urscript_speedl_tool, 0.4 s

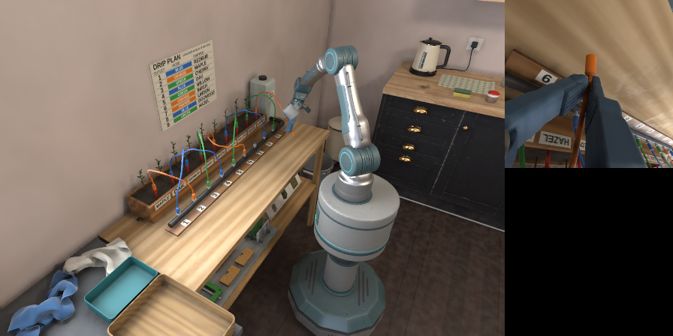R 189 912 1570, -26 95 -17, -9 -20 -98, 4. Base. Camera 1001, -1 60 80, 100 1 0

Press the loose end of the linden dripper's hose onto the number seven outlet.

speedl(in_tool([0.029, -0.009, 0.039, -0.22, 0.49, 0.13]), a=5)
rq_move(255)
set_base([0.000, 0.000, 0.000])
